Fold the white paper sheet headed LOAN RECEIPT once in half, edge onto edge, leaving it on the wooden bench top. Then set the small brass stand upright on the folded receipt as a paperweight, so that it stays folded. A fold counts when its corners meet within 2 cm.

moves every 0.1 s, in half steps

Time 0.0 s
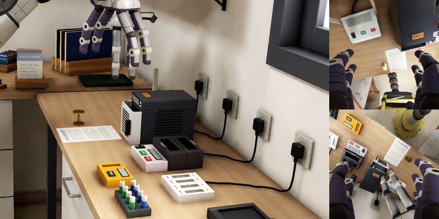C517 R464594702500600500422500562201t529383735i529616735m471616735r471384735e388539616 L469615747500600500509500400202t529617735i529383735m471383735r471617735e378553819

Lt500499500i500501500m500501500r500499500
R500500494 L485494493500494500500t500488500i500512500m500512500r500488500
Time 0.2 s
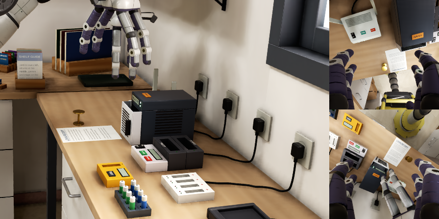C517 R464594702500600500422500562201t529383735i529616735m471616735r471384735e388539616 L469615747500600500510500400202t529616735i529384735m471384735r471616735e378553819

R499500487 L462486481500486500500
R498498477 L451484472500478500500t500490500i500511500m500511500r500489500
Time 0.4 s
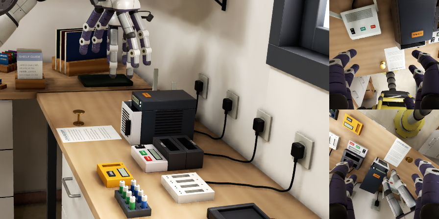C517 R464595700500600500422500562201t529383735i529616735m471616735r471384735e388539615 L464614744500600500516500401185t529606735i529395735m471395735r471605735e376551820

R498498469 L452492471500470500500t500494500i500511500m500511500r500489500
R499500465 L464504474500464500500t500495500i500511500m500511500r500489500e473474492
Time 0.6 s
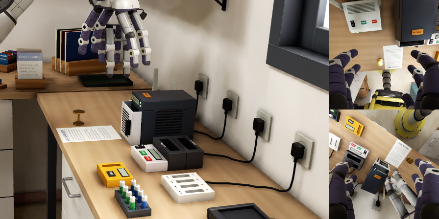C517 R464594697500600500422500562201t529383735i529616735m471616735r471384735e388538612 L459613741501600500528500404176t529602735i529401735m471401735r471599735e373548820

R501502460 L468508475499462501500t500494500i500511500m500511500r500489500e476476490
R499498456 L471506475499462501500t500493500i500511500m500511500r500489500e480480488
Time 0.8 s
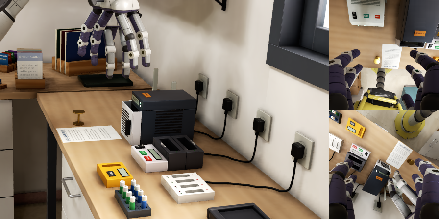C517 R464594692500600500422500562201t529383735i529616735m471616735r471384735e387537608 L456614739501600500542500409165t529598735i529407735m471407735r471593735e370545818

R499498456 L475508477499462501500t500492500i500511500m500511500r500489500e483482488
R499500456 L478512480499464501500t500492500i500511500m500511500r500489500e485482487
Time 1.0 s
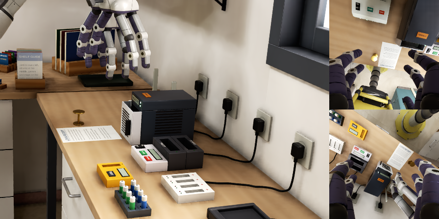C517 R464594688500600500422500562201t529383735i529616735m471616735r471384735e386536603 L454615736501600500554500416153t529593735i529414735m471414735r471586735e368543817

R499500456 L479512481499464501500t500492500i500511500m500511500r500489500
R498500455 L480512483499462501500t500492500i500511500m500511500r500489500
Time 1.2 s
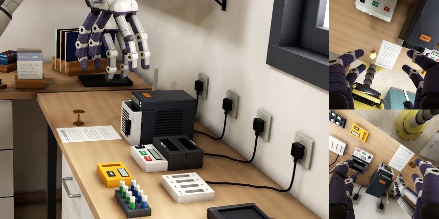C517 R463594683500600500422500562201t529383735i529616735m471616735r471384735e385535599 L451617735501600500566500425142t529588735i529421735m471421735r471579735e366541816

R499500456 L482510481499464501500t500491500i500511500m500511500r500489500
R498500458 L483514483499464501500t500491500i500511500m500511500r500488500e494494494
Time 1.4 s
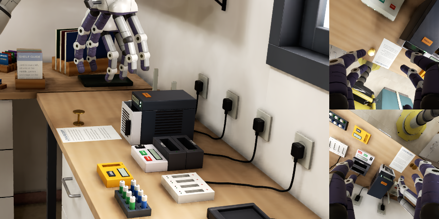C517 R463594679500600500422500562201t529383735i529616735m471616735r471384735e385535595 L450618733500600500575500434129t529582735i529427735m471427735r471573735e365540814

R498500458 L482514481500464500500t500490500i500512500m500512500r500488500e504502501
R498500458e508508456 L482512481500464500500t500490500i500512500m500512500r500488500
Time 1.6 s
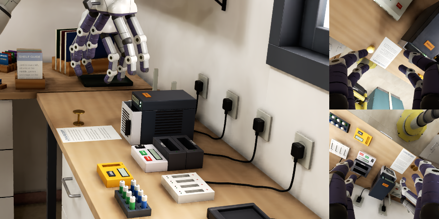C517 R463595674500600500422500562201t529383735i529616735m471616735r471384735e384535591 L448619731501600500584500445116t529576735i529434735m471434735r471565735e364540814

R499498456e513514454 L483514483499464501500t500490500i500512500m500512500r500488500e499496496
R501500455 L485516481499462501500t500491500i500512500m500512500r500488500e507506504
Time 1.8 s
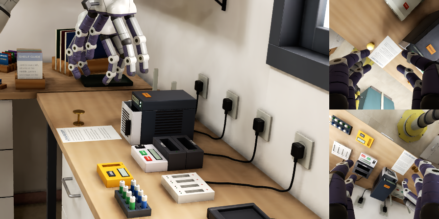C517 R463594669501600500422500562201t529383735i529616735m471616735r471384735e385536585 L446621729500600500591500458103t529570735i529441735m471441735r471558735e364539814

R499500456 L486520483499462501500t500489500i500512500m500512500r500488500e508506503
R496500459 L485522484499464501500t500489500i500512500m500512500r500488500
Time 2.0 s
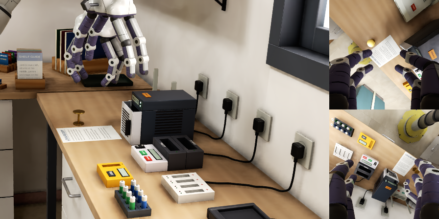C517 R463595665500600500422500562201t529383735i529616735m471616735r471384735e384536581 L445623727500600500596500472089t529563735i529449735m471449735r471551735e365539814

R498498455 L485524481499464501500t500488500i500513500m500513500r500488500e496494490
R499500456 L485528481500464500500t500488500i500512500m500512500r500488500e508506500
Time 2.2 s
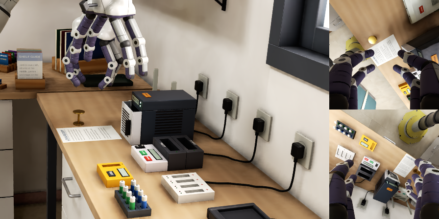C517 R463594660500600500422500562201t529383735i529616735m471616735r471384735e384536577 L443626725500600500599500485074t529556735i529456735m471456735r471544735e364538813

R499500456 L488532481500464500500t500488500i500506500m500506500r500494500e511508500
R499500459 L488538484499464501500t500487500i500504500m500504500r500496500
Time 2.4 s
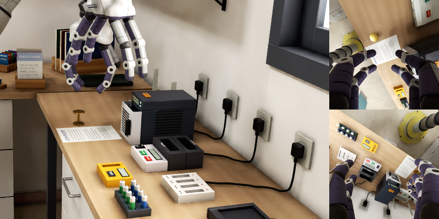C517 R463594656500600500422500562201t529383735i529616735m471616735r471384735e383536573 L442630723500600500600500499062t529548735i529461735m471461735r471540735e365539813

R498500458 L488544481499464501500t500492500
R498500460 L490560481500462500500t500494498i500512497m500512497r500488497e513506493
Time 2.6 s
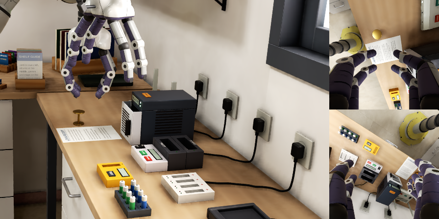C517 R462594652500600500422500562201t529383735i529616735m471616735r471384735e382537570 L440633722500600500600500509056t529543735i529461735m471461735r471539735e365539811

R501500463 L496578482500464500500t500495500i500501500m500501500r500499500e527520499
R499500470 L502594484499470501500t500492498i500510497m500510497r500490497
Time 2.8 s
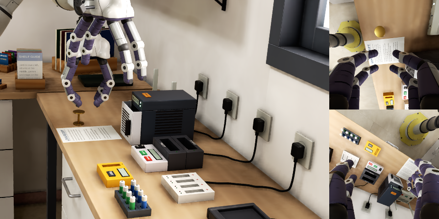C517 R462594648500600501422500562201t529383735i529616735m471616735r471384735e381537567 L440643719500600501597500526047t529539734i529467734m471467734r471534734e367540811

R499500473 L506602489499478501500t500498500i500495501m500495501r500505501
R499498476 L509592492499486499500
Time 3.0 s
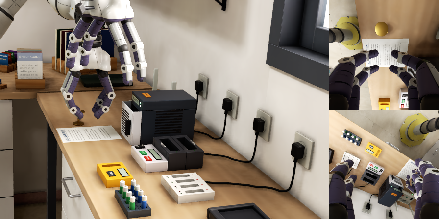C517 R462594645500600500422500562201t529383735i529616735m471616735r471384735e380538564 L441654718499600501594501533043t529536734i529467733m471467733r471533733e371542809

R500500483 L510572499499494499500t500502501
R499500490 L508544503
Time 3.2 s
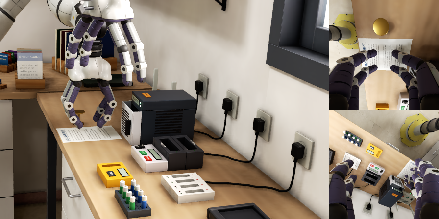C517 R462594643500600500422500562201t529383735i529616735m471616735r471384735e380538563 L442661718499600501594500535049t529538734i529463734m471463734r471537734e374544808

L504520501
hold
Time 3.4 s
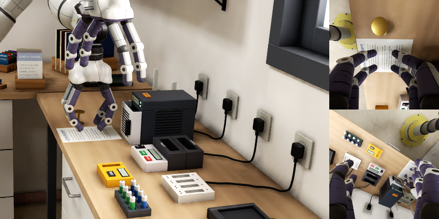C517 R462594643500600500422500562201t529383735i529616735m471616735r471384735e380538562 L442663718499600500594500535049t529538734i529463734m471463734r471537734e375545808

hold
hold
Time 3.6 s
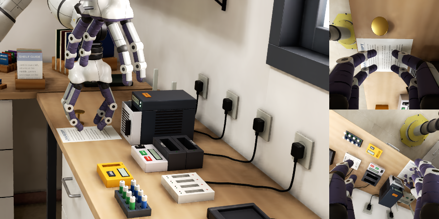C517 R462594643500600500422500562201t529383735i529616735m471616735r471384735e380538563 L442662718500600500594500535049t529538734i529463734m471463734r471537734e375545809

L500506500
R501500499 L500514500
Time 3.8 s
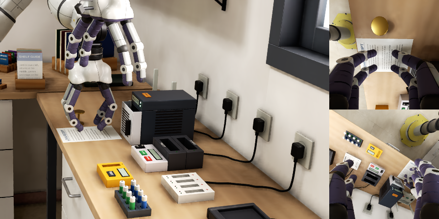C517 R462594643500600500422500562201t529383735i529616735m471616735r471384735e380538563 L442663718500600500594500534049t529538734i529463734m471463734r471537734e375545809

L500520500
L503522500499498499500
